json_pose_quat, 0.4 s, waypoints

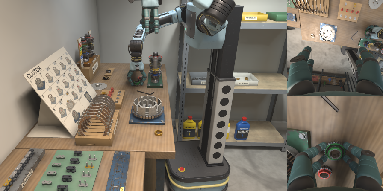R 438 70 17, 0 0 -100, 100 -1 0, 38, tips 20 -27 129, 19 27 130, -19 27 130, -19 -28 130. L 404 381 386, 0 0 -100, 0 -100 0, 112, tips 19 66 131, 19 -66 131, -19 -66 131, -19 66 131. Base. Camera 545 1430 561, -10 -90 -42, -99 11 0
{"right": {"position": [0.438, 0.070, 0.017], "rotation": [0.003, 0.710, 0.704, 0.000], "gripper": 0.038, "thumb": [0.020, -0.027, 0.129], "index": [0.019, 0.027, 0.130], "middle": [-0.019, 0.027, 0.130], "ring": [-0.019, -0.028, 0.130]}, "left": {"position": [0.404, 0.381, 0.386], "rotation": [0.000, 1.000, 0.000, -0.001], "gripper": 0.112, "thumb": [0.019, 0.066, 0.131], "index": [0.019, -0.066, 0.131], "middle": [-0.019, -0.066, 0.131], "ring": [-0.019, 0.066, 0.131]}, "base": [0.000, 0.000, 0.000]}

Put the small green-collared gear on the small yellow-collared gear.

{"right": {"position": [0.384, 0.071, 0.180], "rotation": [0.001, 0.714, 0.701, -0.001], "gripper": 0.023, "thumb": [0.018, 0.012, 0.108], "index": [0.019, -0.028, 0.087], "middle": [-0.019, -0.028, 0.087], "ring": [-0.019, 0.028, 0.087]}}
